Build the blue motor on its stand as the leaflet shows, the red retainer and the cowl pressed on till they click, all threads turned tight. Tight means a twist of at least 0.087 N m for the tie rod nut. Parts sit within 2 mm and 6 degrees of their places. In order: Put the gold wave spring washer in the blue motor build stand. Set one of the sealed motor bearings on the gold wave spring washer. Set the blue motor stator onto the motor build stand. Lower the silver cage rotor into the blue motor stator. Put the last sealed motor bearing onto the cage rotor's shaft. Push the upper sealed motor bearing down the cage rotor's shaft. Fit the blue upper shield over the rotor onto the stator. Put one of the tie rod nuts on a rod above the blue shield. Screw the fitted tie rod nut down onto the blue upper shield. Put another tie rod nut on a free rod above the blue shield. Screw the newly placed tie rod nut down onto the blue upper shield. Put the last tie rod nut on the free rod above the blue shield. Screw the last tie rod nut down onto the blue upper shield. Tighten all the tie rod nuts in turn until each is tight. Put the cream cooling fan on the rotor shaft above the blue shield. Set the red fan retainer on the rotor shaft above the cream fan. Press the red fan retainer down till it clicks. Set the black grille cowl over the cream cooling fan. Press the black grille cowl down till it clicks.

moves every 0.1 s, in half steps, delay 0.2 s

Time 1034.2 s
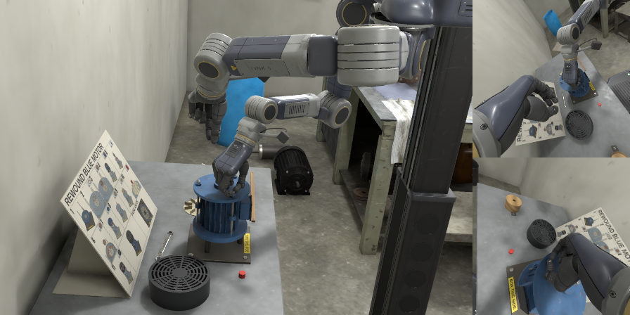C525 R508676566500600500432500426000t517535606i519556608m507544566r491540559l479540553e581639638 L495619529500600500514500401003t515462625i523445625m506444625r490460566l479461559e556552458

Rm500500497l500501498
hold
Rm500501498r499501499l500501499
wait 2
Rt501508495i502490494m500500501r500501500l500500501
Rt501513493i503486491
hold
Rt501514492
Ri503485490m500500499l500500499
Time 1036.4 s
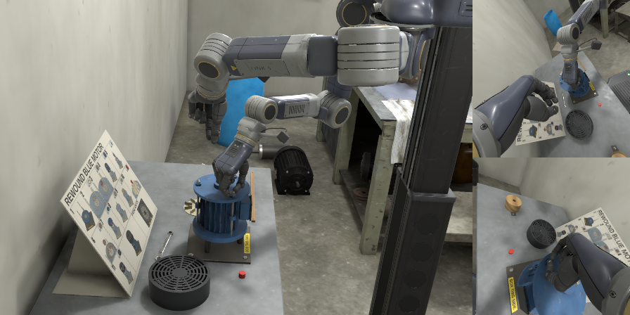C525 R508676566500600500432500426000t517536607i518555609m507545562r490543556l478542551e581639638 L495619529500600500514500401003t515462625i523445625m506444625r490460566l479461559e556552457

hold
Ri506475479
hold
hold
R503500502500512500500
R503500502500520500500
R503500502500516500500
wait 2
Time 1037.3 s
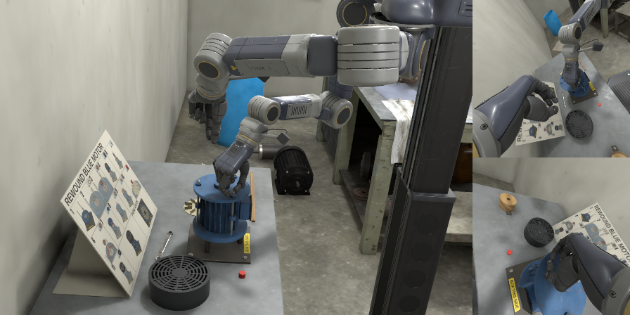C525 R508676566500600500426500433000t517536607i519555609m507545562r490543556l478542551e582640637 L495619529500600500514500401003t515462625i523445625m506444625r490460566l479461559e556552458

hold
hold
R503500502500510500500
R505500503500520500500
R503500502500516500500
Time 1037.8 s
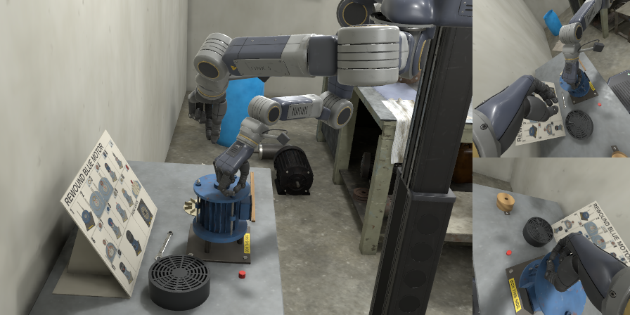C525 R508676566500600500424500435000t517536607i519555609m507545562r490543556l478542551e582640637 L495619530500600500514500401003t515462625i523445625m506444625r490460566l479461559e556552458

R503500502
hold
hold
R503500502500510500500
R503500502500518500500
